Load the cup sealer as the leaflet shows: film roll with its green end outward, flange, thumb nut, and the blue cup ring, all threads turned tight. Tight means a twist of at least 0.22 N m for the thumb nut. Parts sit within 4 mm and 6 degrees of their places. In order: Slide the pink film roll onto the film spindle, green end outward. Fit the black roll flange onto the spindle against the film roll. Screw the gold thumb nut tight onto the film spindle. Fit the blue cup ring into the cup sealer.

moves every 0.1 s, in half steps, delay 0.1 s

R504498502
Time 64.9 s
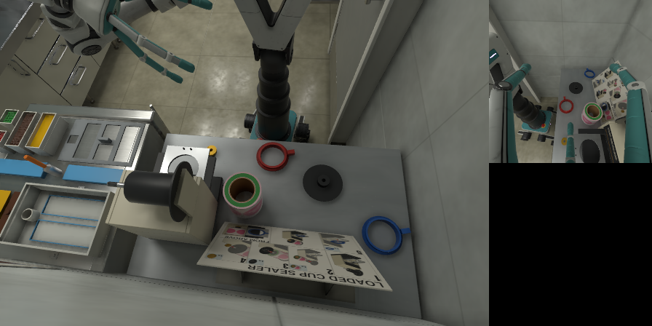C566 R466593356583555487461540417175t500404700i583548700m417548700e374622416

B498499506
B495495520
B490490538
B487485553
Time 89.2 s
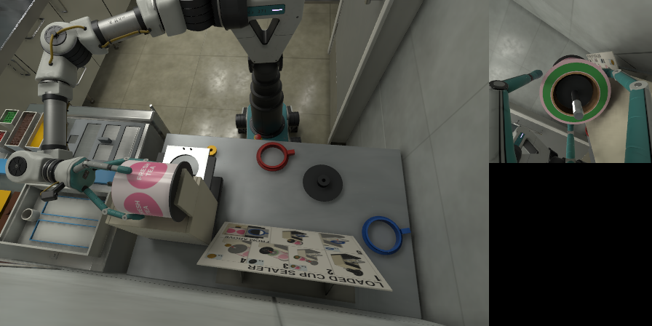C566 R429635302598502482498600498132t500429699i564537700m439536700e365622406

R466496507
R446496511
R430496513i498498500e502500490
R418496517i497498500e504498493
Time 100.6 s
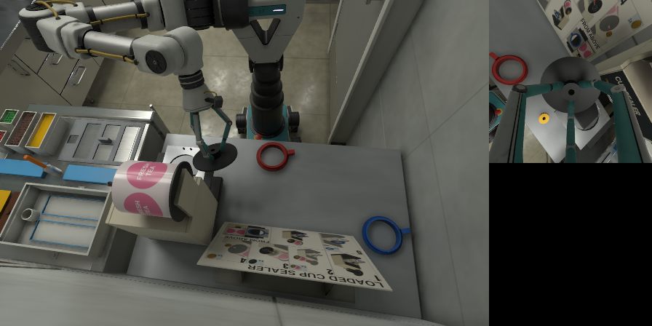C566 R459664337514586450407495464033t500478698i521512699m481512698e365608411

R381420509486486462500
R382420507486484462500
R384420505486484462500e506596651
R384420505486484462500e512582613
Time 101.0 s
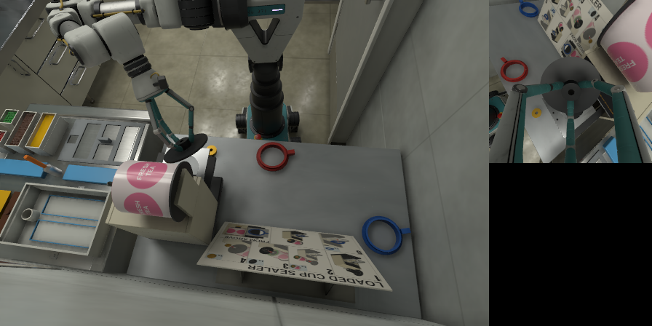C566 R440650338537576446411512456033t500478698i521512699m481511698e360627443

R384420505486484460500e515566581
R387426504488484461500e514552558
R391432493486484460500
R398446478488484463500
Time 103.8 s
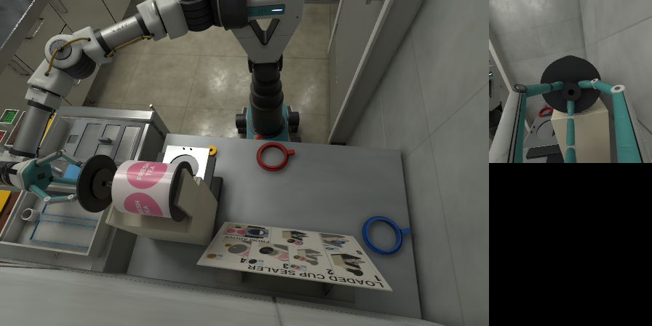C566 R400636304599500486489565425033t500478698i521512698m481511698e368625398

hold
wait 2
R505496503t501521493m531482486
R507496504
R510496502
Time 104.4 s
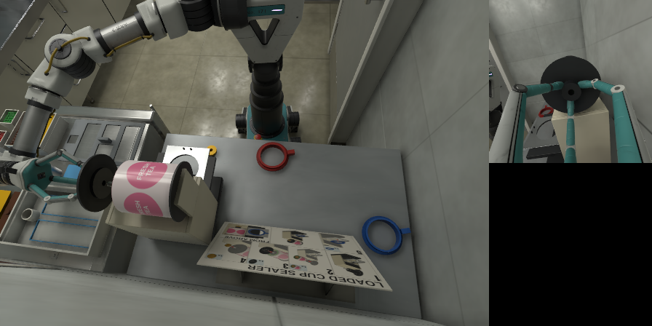C566 R400636304599500485489565425033t500478698i521512698m481511698e368625398

R512496503
R512496503500502502500
R510496502
R507494504
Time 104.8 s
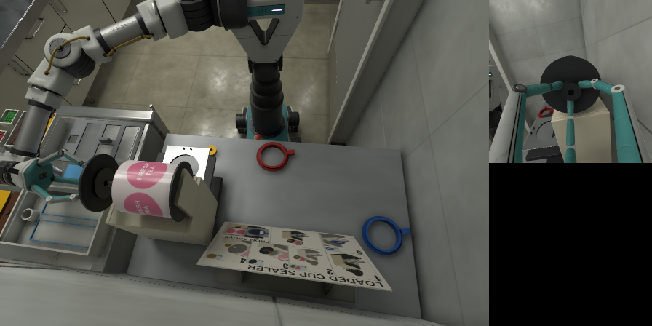C566 R401636304599500485489565425033t500478698i521512698m481511698e368625399

hold
hold
hold
R505498503
R508498502
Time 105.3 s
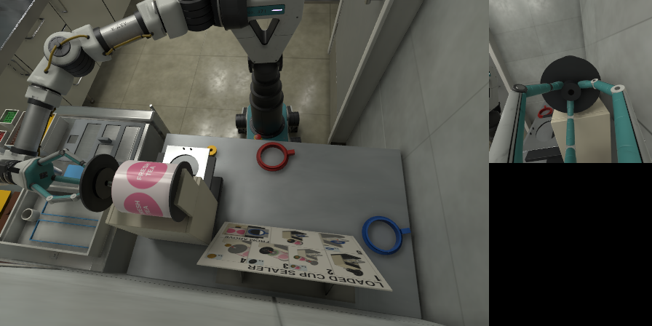C566 R402636304599501485488565425033t500478698i521512698m481511698e368624399

R512498501
R516498501
R516498501
R514498503
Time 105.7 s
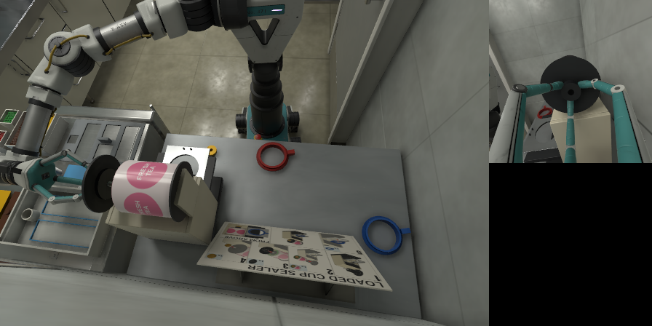C566 R403636304599501485488565425033t500478698i521512698m481511698e367624400

hold
hold
hold
R508496502
R514496501
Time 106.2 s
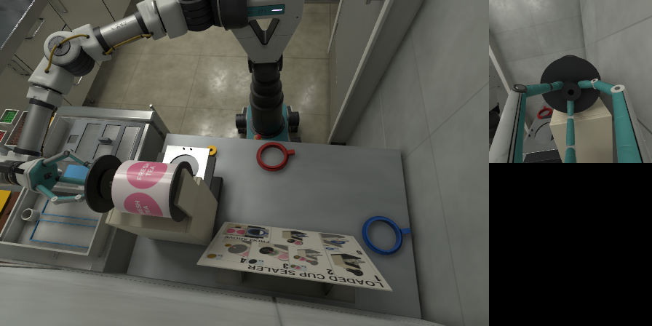C566 R404636304599501485488565425033t500478698i521512698m481511698e367624400

R522496501
R533496499
R541496499
R546496496
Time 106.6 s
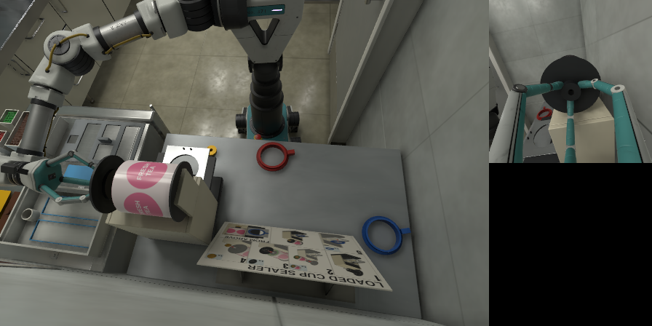C566 R409636303599501485488565425033t500478698i521512698m481511698e367624401

R546498496
R542498497
R535498499
R525496499
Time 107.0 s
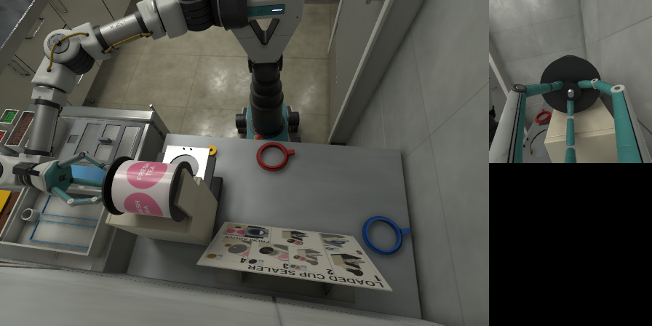C566 R415636302599501485488565425033t500478698i521512698m481511698e367624402

R516496501t501518495i471481486m527485488
R512498501t501513497i477484490m521488492
Rt501513497
Rt501514497i477485490m521489492
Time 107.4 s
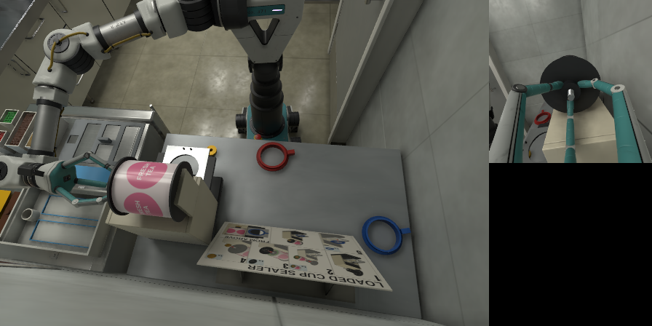C566 R417636302599501485488565425033t500477698i521511698m481510698e367624402

Rt501517495i473484488m524487490
Rt501520494i470482486m527485488
R505496503500500500500t501523493i467480485m531483487
Rt501523493
Rt500512497i483490494m516491495
Rt500499500i500500501m500500501
Rt500499500i501500500m499500500
Rt500498500i501500500m499500500
Rt500498500i501500499m499501499
Rt500497500i502501500m498501500
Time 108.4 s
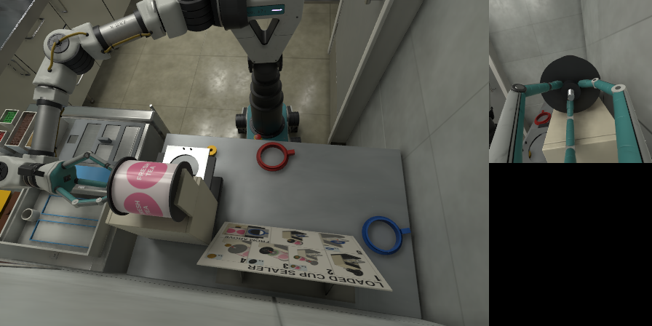C566 R417636302599501485488565425039t500474698i523512698m479512698e366624402

Rt500496500i503502500m497502500
Rt500496500i502501500
Rt500496500
hold
Rm499501500
hold
R499496504t500500501
R491496504m499500500
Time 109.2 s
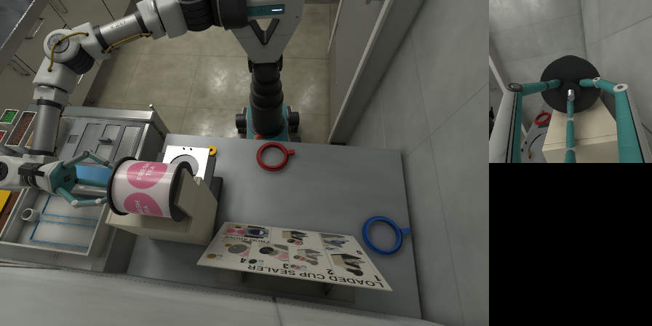C566 R417636302599501485488565425045t500469698i526514698m476513698e367624402

R478496507t500501501
R461498512i501501500m498501500e505498489
R454496525497502503500t500497500i504503501m495503501
R455494539495504511500t500496500
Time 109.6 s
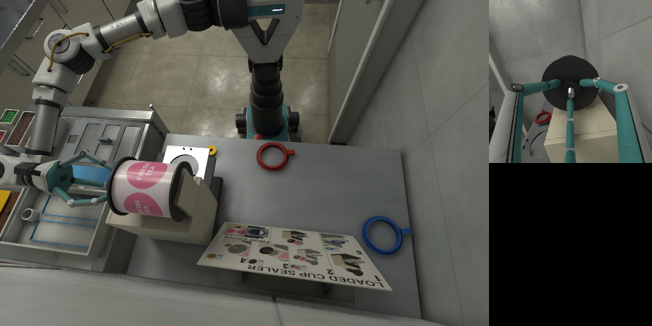C566 R414636302599501485488565425046t500470699i526514698m475514698e367624402

R472492563492506519500m497502501
R496490585488510528500i501501500
R520490605486512534500m499501500
R536488616485512540500
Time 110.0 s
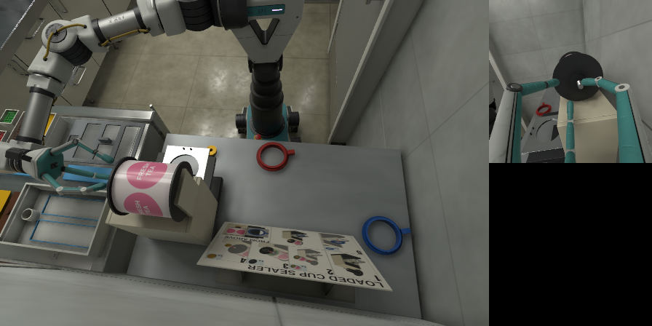C566 R408636311598509481480561423055t500466699i529516699m471516700e363623412

R547492615485512542500
R559500605484510544500
R573512588486506544500e505526597
R589524571490502545500
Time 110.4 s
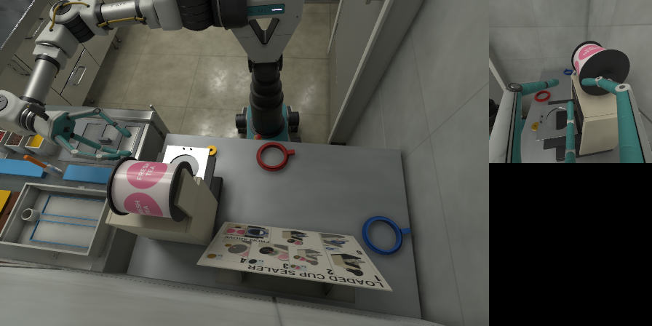C566 R415637331590532471459545420056t500466699i530517699m470517699e360626443

R603534555492498545500
R611542545494496546500
R616546540496496546500
R617548538496496546500
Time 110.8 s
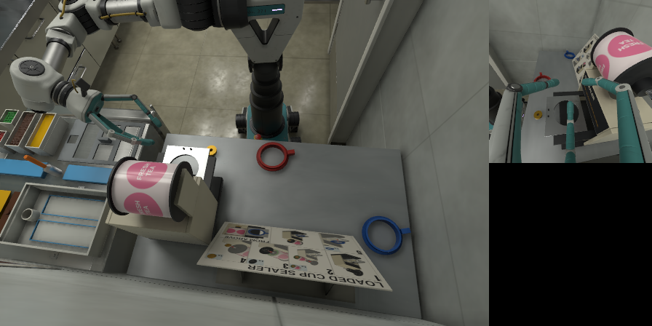C566 R429644339581550469450531419056t500466699i530517699m470517699e361628448

R619550536496496546500
R619550536496496548500
R621550537496494548500
R619550536496494548500
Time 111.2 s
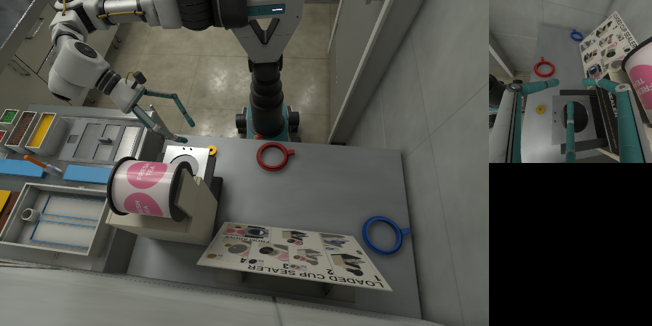C566 R448654345565570470446514417056t500466699i530517699m470517699e360625443

R608554538498494547500
R590560536500494545500
R560570536503490542500e521460384
R523582534510486539500e521470412
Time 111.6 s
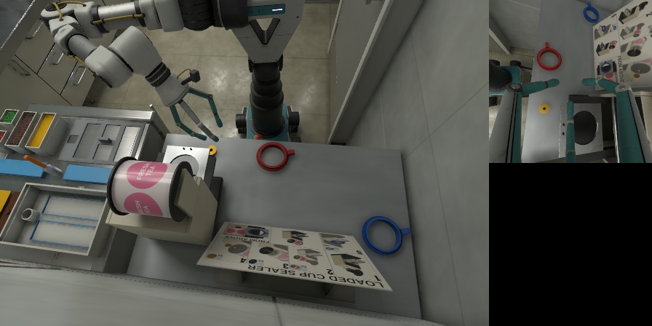C566 R465665351544585471447498415056t500466699i530517699m470517699e361619422

R490592535514482538500
R466600534519480537500
R454606533521480535500
R448608532523480536500
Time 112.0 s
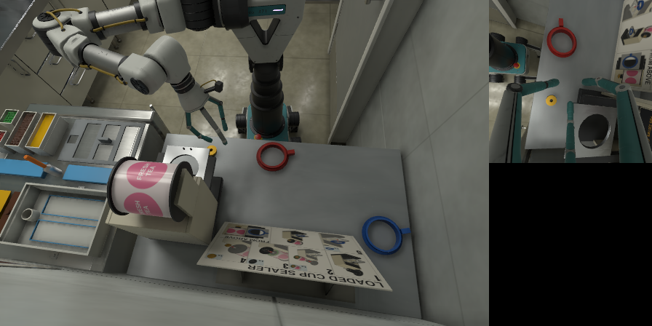C566 R464680357526594480456493410056t500466699i530517699m470517699e365615408

R450606532521480535500
R455600529519482533500e515512458
R464586525515484526500
R476570517510488519500
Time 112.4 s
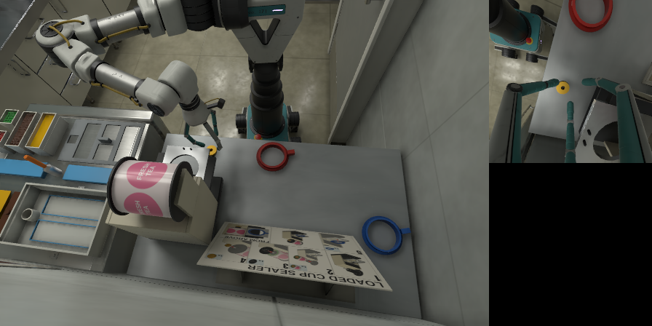C566 R454699363509599494468497405056t500466699i530517699m470517699e367618401

R487550512508494512500
R494532507
R500516502
hold
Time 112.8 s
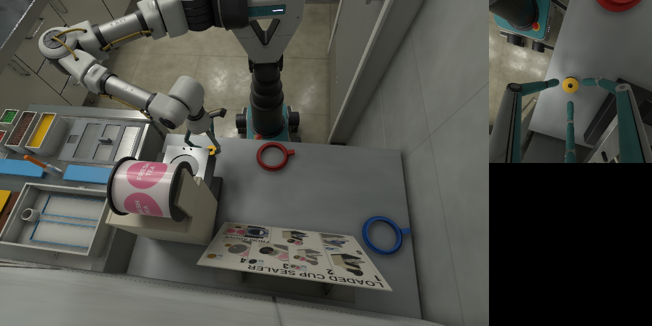C566 R450710365500600500473500404056t500466699i530517699m470517699e369620396

hold
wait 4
R500498500
hold
hold
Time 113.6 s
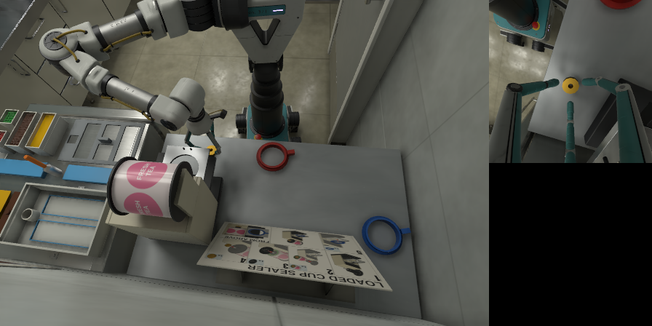C566 R450710365500600500473500404056t500466699i530517699m470517699e369620396

hold
R503502503
R502508502
R502518502
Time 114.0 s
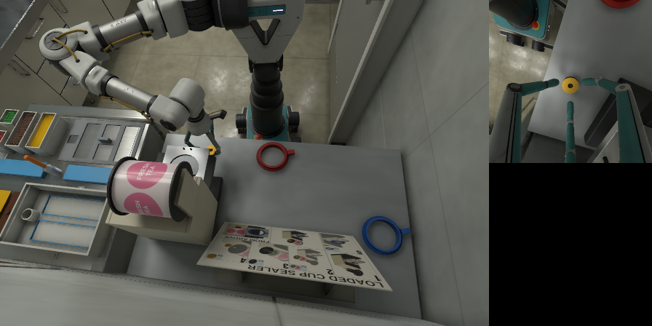C566 R450711365500600500473500404056t500466699i530517699m470517699e369620396

R502524500
R502530500
R502530500
R502526502
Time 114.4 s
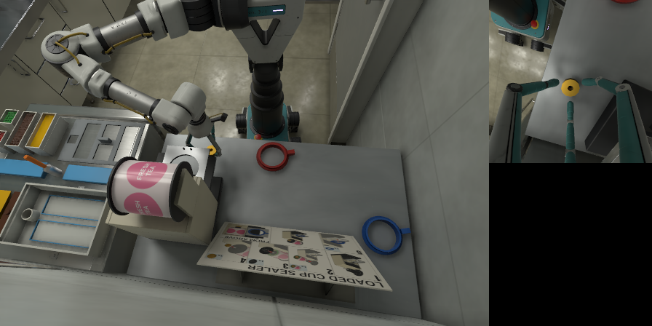C566 R450716365500600500473500404056t500466699i530517699m470517699e370622395

R502516502
R502508502
hold
R502500500
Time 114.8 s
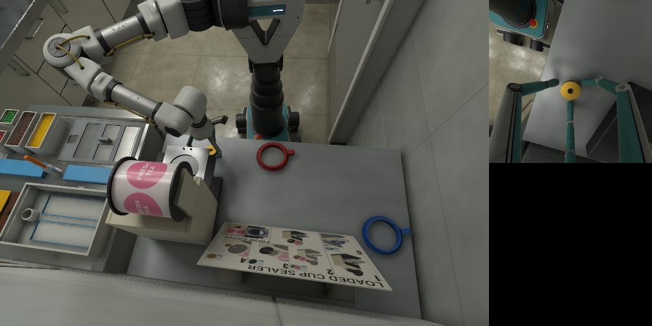C566 R450718365500600500473500404056t500466699i530517699m470517699e370623394

Rt500502500i498499500m502499500
Rt500508500i493496500m507496500
Rt500512500i490494500m510494500
Rt500506500i495497500m505497500
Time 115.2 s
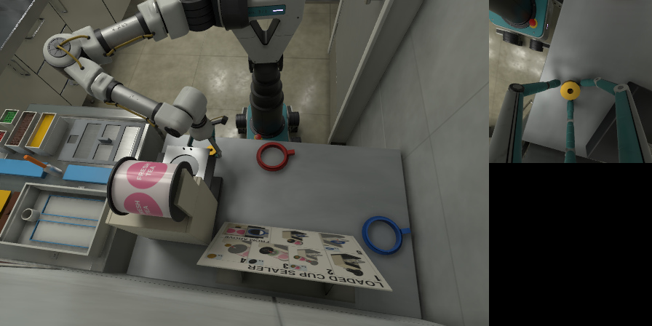C566 R450719365500600500473500404040t500474699i523513699m477513699e370623394

Rt500504498i493497498m506497498
Rt500510496i485492495m513493495
Rt500513496i483490494m516491495
R503492503i483489494m516491495
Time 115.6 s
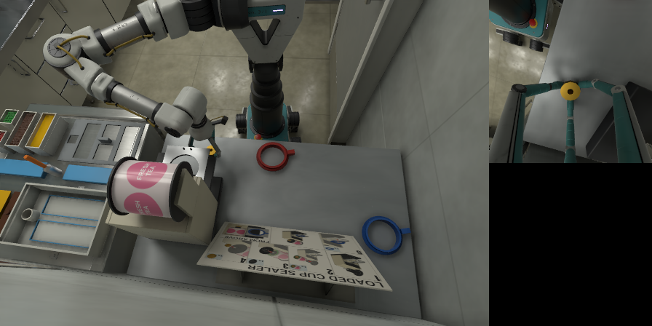C566 R450719365500600500473500404036t500476698i521513699m479512699e370623394

R503488503t500514496i481488493m518490494
R504478501t500511497i485490495m514492495
R502472500
R502468500
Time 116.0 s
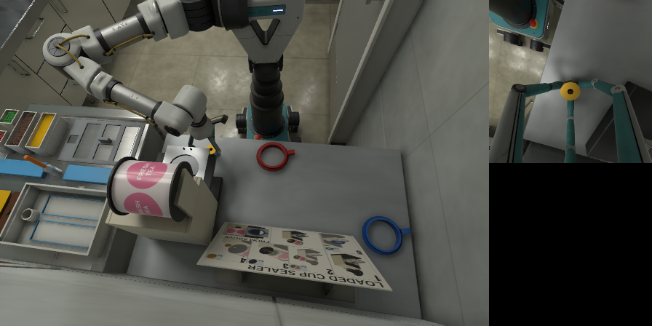C566 R450716365500600500473500404035t500476698i521512699m480512698e370622395

R502466502t500512497i484489494m515491495
R502470502t500514496i481487493m517489494
R502478502t500516496i479486492m519488493
R502486502t500517495i478486491m520487492
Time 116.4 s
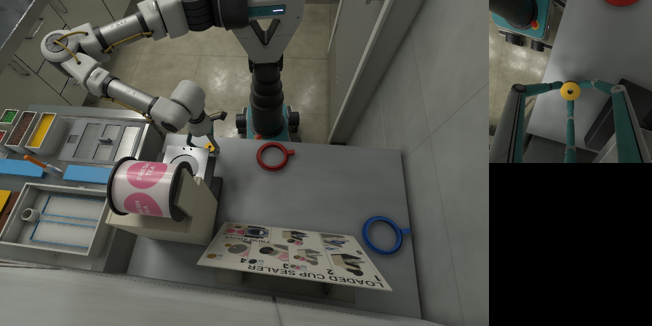C566 R450712365500600500473500404035t500476698i521512699m480512698e369621396

hold
Ri478486492
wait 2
R509490498498502500500
R518478492495502497500
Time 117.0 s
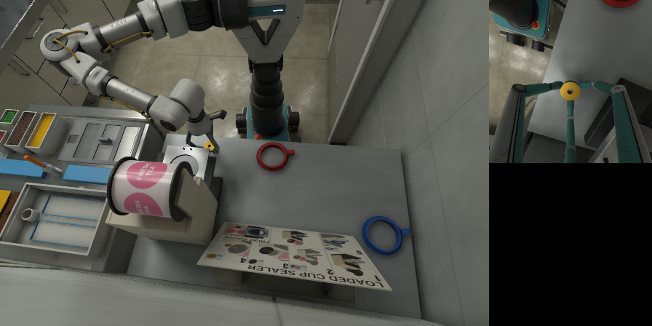C566 R450711365500600500473500404035t500476698i521512698m480512698e369621396

R535456481491506494500i479485492m520487493e506480491
R551438472488508491500
R565418463484512488500
R575408457481512486500
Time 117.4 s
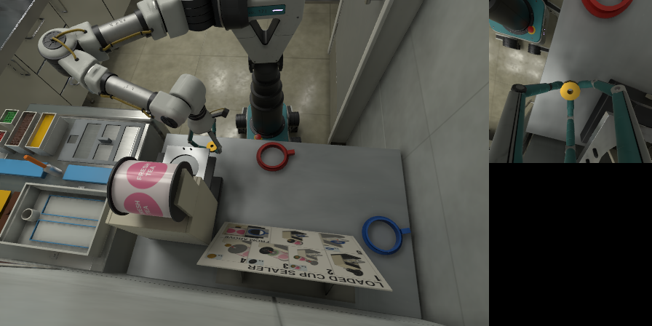C566 R454705362503600496470497405035t500476698i521512698m480512698e370618394

R580400454479514483500
R582398452479514483500
R582398452479514483500e530452466
R582400450479514483500
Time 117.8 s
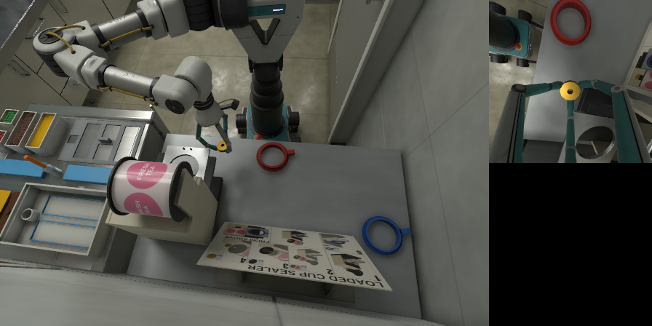C566 R467690353511598484462489408035t500476698i521512698m480511698e375612387

R582400452479514483500
R582400452479514483500
R580400452479514483500
R576402453480512481500i479484492m519486493e533454479
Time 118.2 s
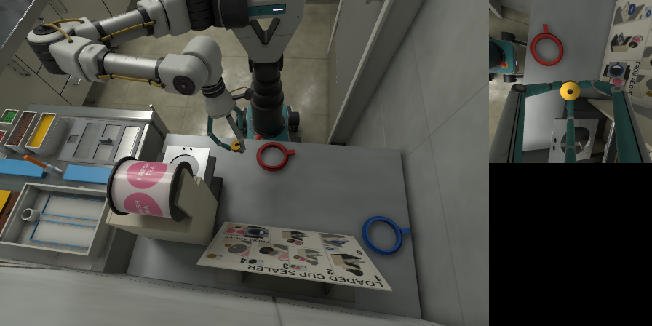C566 R483671342519594470452482414034t500476698i521512698m480511698e384601377

R548408457482510478500e505474507
R514416464488506473500
R461428471493502466500
R417440478498496461500
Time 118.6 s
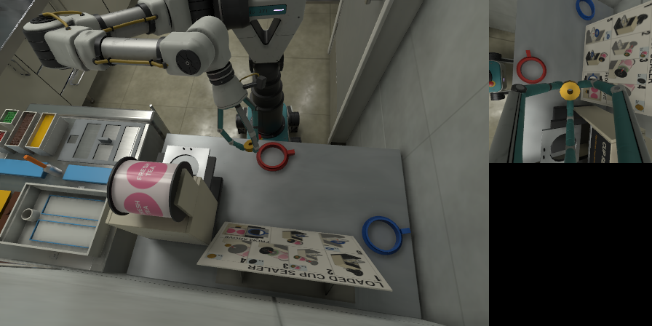C566 R491656334529587461445481419035t500476698i521511698m480511698e381599381

R383450483504494456500
R366454485506490454500
R362456484506490454500
R362458484506490454500
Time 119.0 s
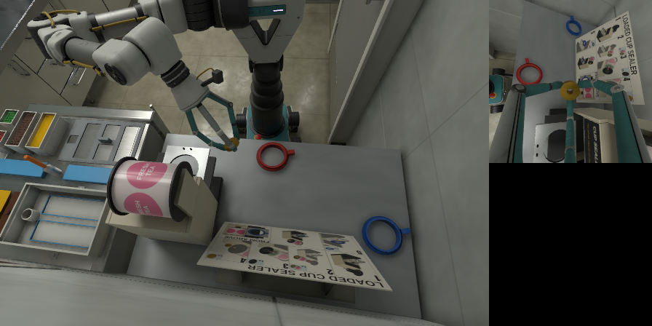C566 R476648332548580463445495417035t500476698i521511698m480511698e367611402

R364458485506490454500
R364460485506488454500
R364460485506488454500
R364460485506488452500
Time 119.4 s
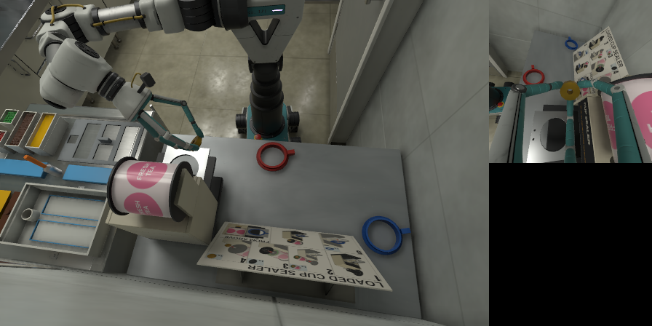C566 R454640329570565470451513414035t500476698i521511698m479511698e361621424

R364460485506490452500
R366460485506490452500
R366460485506490454500
R368462484507490457500
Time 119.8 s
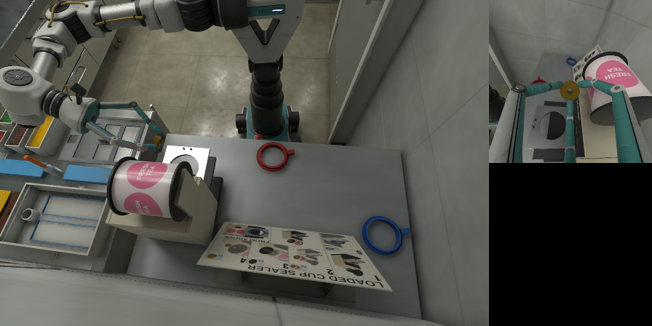C566 R431632327587544477463528412035t500476698i521511698m479511699e360623430

R378472476509490459500e505502442
R394488462508492465500
R417508441508494473500
R439528423510496482500
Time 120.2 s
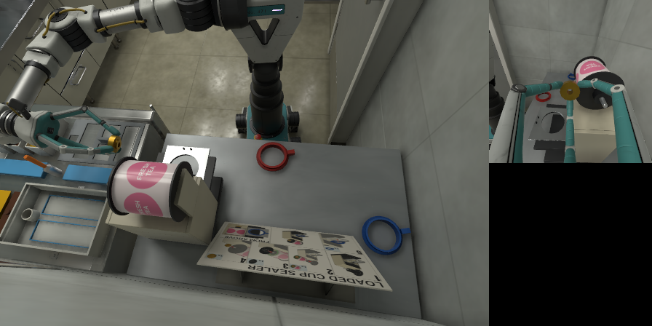C566 R410626323596522484476540412035t500476698i521511698m479511699e361623423

R464544412509498488500
R483548417507500487500
R500542434501500484500
R512532455498500481500
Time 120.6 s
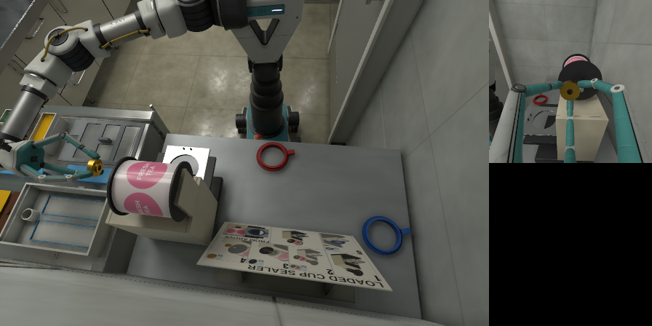C566 R400633308598511486482547413035t500476698i521511698m479511699e367627401

R517518477496500483500
R516508491497500485500
R512500501498500491500
R508498502
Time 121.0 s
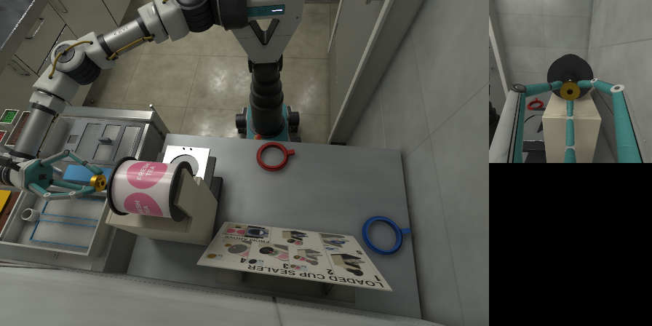C566 R402636303599501486487547413035t500476698i521511698m479511699e369631397

hold
hold
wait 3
R507496506
hold
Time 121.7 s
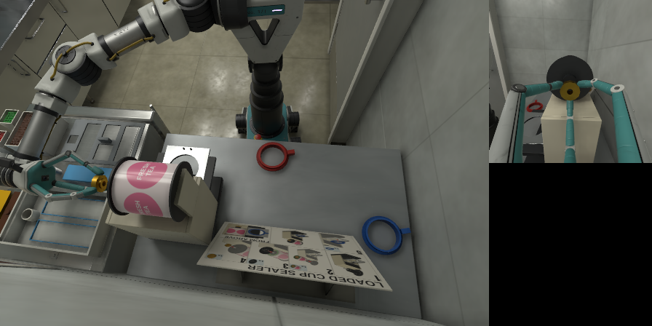C566 R402636303599500486488547412035t500476698i521511698m479511699e369631397

hold
hold
R503496503
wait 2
R505496503
R508496502
R512496501
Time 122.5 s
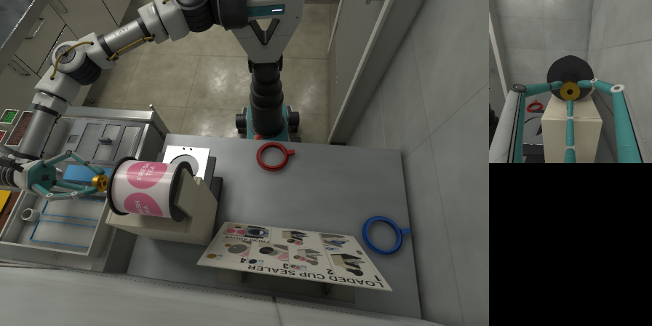C566 R403636303599500486488547412035t500476698i521511698m479511699e369631398

R516496500500500502500
R521496498
R520494500
R518496502
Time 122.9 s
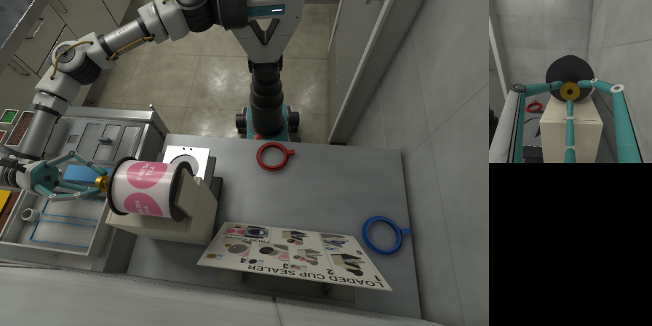C566 R406636303599501486487546412035t500476698i521511698m479511699e368631398

R516496501
hold
hold
hold
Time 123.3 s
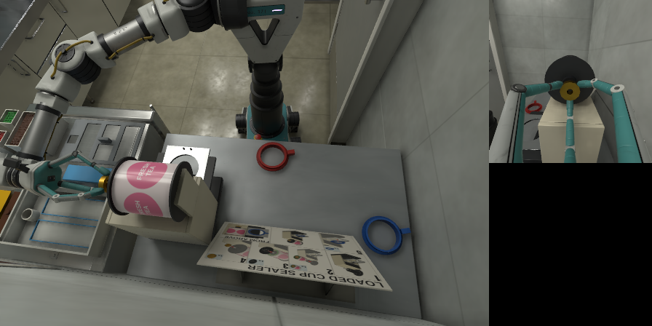C566 R407636303599501486487546412035t500476698i521511698m479511699e368631399

hold
R505496503t500523493i472480487m528482488
R507496504t500524492i470479486m530481486
R510496502t500525492m531481486
R514498503
R516498503500500498500
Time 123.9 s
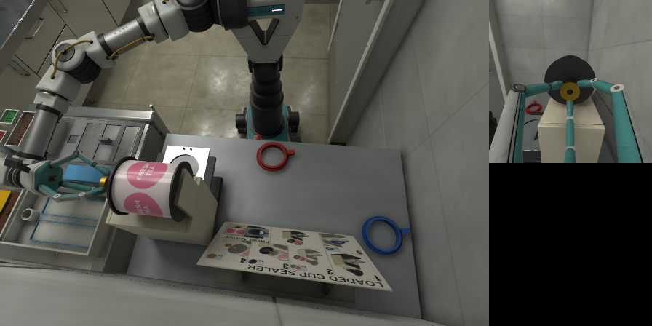C566 R408636302599501486487546412034t500476698i521510698m479511698e368631399

R516498503e501496494
R514496503e503498497
R512496503506500499500i469482486
R507498504542500493500
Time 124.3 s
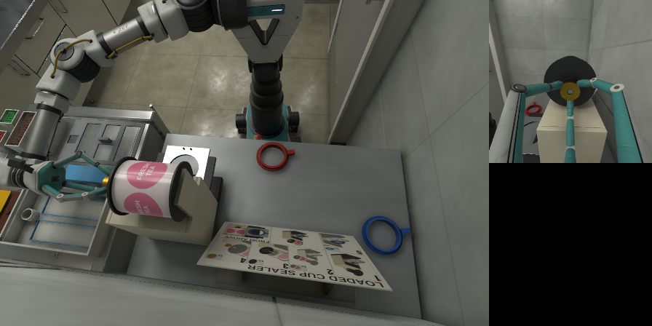C566 R410636302599500486488547413034t500477698i521509698m480511698e368630400

R505498503585500488500
R505498503618500483500i468483486m529479486
R505496503631500482500e502488492
R505496503635500482500
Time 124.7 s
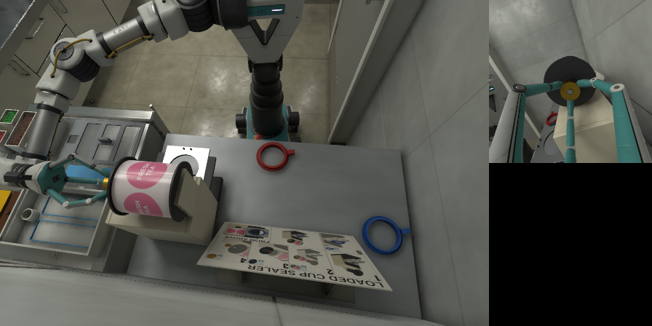C566 R410636302599500486494588452034t500477698i521509698m480511698e368629400

R505496503635500482500
R505496503635500482500i467484486m529479487
R505496503635500480500e504490491
R505496503637500481500
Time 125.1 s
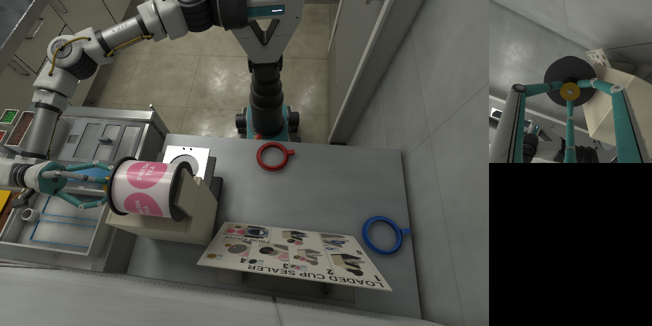C566 R410636302599500486503598519034t500477698i521510698m480511698e367627400

R505496503637500481500
R505496503635500482500
R505496503635500482500e503488486
R506496501635500482500
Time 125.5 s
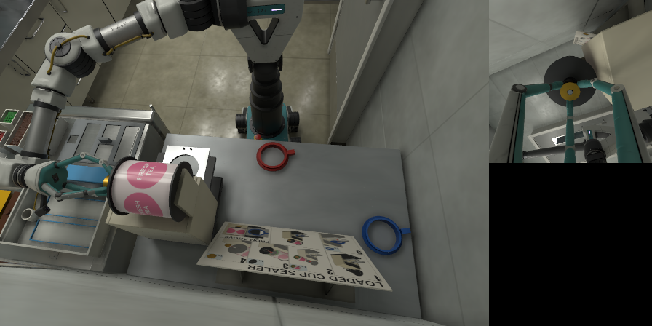C566 R410636303599500486512555583034t500477698i521510698m479510698e367625400

R506496501635500480500
R506496501635500480500
R506496501637500481500
R506496501637500483500
